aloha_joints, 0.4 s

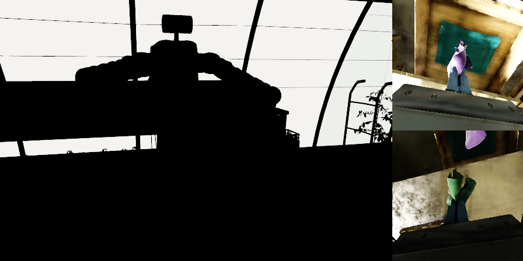R joints 78 37 -74 105 82 -101 67, 760 -102 1097, 0 0 -100, 0 100 0, 2. L joints 65 34 -87 124 67 -91 90, 556 10 905, 0 -3 -100, -3 100 -3, 4. Torso joints 755. Base. Camera 2050 -315 1282, -95 22 -23, 22 97 1
[1.141, 0.595, -1.510, 2.159, 1.163, -1.580, 1.573, 0.03, 1.367, 0.640, -1.292, 1.839, 1.438, -1.760, 1.165, 0.02, 0.755, 0.000, 0.000, 0.000]

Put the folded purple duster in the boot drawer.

[1.124, 0.495, -1.539, 2.122, 1.128, -1.579, 1.651, 0.01, 1.368, 0.640, -1.292, 1.839, 1.439, -1.762, 1.166, 0.00, 0.754, 0.000, 0.000, 0.000]
